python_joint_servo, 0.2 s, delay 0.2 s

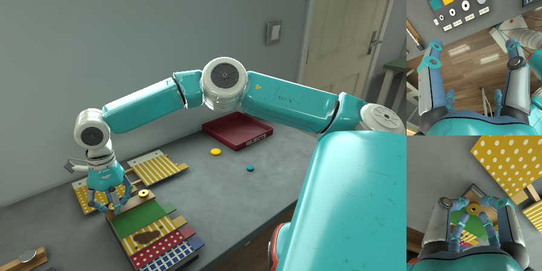R joints 114 16 -111 51 131 -74 164, 556 -11 57, 0 1 -100, -46 -89 -1, 30, tips 0 -21 123, 22 0 123, 0 22 123, -22 0 123. L joints 119 78 -78 85 -62 116 -52, 429 358 320, 0 0 -100, 0 -100 0, 126, tips 0 73 123, 73 0 123, 0 -73 123, -73 0 123. Torso joints 360. Base. Camera 118 292 519, 43 -75 -50, -88 -48 -4
right.servo_j([1.994, 0.273, -1.937, 0.890, 2.292, -1.298, 2.867])
right.gripper.move(0.030)
right.move_thumb(0.000, -0.021, 0.123)
right.move_index(0.022, 0.000, 0.123)
right.move_middle(0.000, 0.022, 0.123)
right.move_ring(-0.022, 0.000, 0.123)
left.servo_j([2.076, 1.365, -1.360, 1.483, -1.087, 2.018, -0.904])
left.gripper.move(0.126)
left.move_thumb(0.000, 0.073, 0.123)
left.move_index(0.073, 0.000, 0.123)
left.move_middle(0.000, -0.073, 0.123)
left.move_ring(-0.073, 0.000, 0.123)
torso.move(0.360)
base.move(0.000, 0.000, 0.000)

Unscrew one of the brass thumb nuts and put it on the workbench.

right.servo_j([1.996, 0.273, -1.942, 0.892, 2.297, -1.296, 2.846])
right.gripper.move(0.021)
right.move_thumb(0.000, -0.016, 0.123)
right.move_index(0.017, 0.000, 0.123)
right.move_middle(0.000, 0.017, 0.123)
right.move_ring(-0.016, 0.000, 0.123)
